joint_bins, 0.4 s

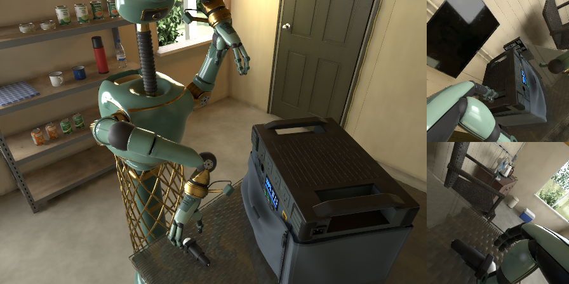R joints 119 15 49 84 96 91 -30, 459 -185 53, 16 -1 -99, 0 -100 1, 52, tips 13 6 105, 18 71 106, 3 70 105. L joints 161 20 86 63 116 111 -133, 311 104 398, 0 0 -100, -100 0 0, 81, tips 13 10 103, 18 -89 104, 3 -89 105. Torso joints 769. Camera 865 -484 699, -60 57 -57, 69 72 0

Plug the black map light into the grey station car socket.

110 121 124 108 121 117 124 136 128 132 128 128 124 128 128 126 128 129 128 128 129 128 128 128 255 128 128 128 128 128 128 128 128 128 128
